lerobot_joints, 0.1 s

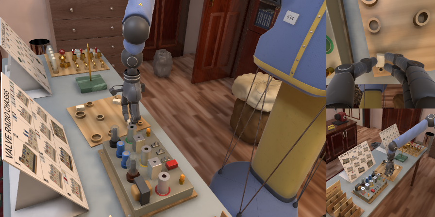R joints 103 27 -125 98 -60 7 -107, 782 -153 47, 0 0 -100, -7 -100 0, 15, tips 0 -20 175, 15 18 178, -15 18 178. Torso joints 718. Base. Camera 1089 617 651, -42 -72 -55, -89 46 8
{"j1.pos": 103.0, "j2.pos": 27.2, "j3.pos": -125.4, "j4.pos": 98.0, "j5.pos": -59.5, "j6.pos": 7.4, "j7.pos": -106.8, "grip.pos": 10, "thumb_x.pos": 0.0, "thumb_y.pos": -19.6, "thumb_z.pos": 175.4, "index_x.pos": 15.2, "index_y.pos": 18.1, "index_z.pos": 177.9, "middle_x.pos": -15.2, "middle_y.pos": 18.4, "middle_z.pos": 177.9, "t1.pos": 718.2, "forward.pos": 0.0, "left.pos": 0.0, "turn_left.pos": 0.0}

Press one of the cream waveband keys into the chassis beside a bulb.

{"j1.pos": 104.5, "j2.pos": 27.6, "j3.pos": -123.8, "j4.pos": 98.9, "j5.pos": -61.6, "j6.pos": 8.6, "j7.pos": -101.9, "grip.pos": 0, "thumb_x.pos": 0.0, "thumb_y.pos": 9.3, "thumb_z.pos": 160.8, "index_x.pos": 15.2, "index_y.pos": -5.0, "index_z.pos": 167.7, "middle_x.pos": -15.2, "middle_y.pos": -5.6, "middle_z.pos": 167.0, "t1.pos": 718.1, "forward.pos": 0.0, "left.pos": 0.0, "turn_left.pos": 0.0}
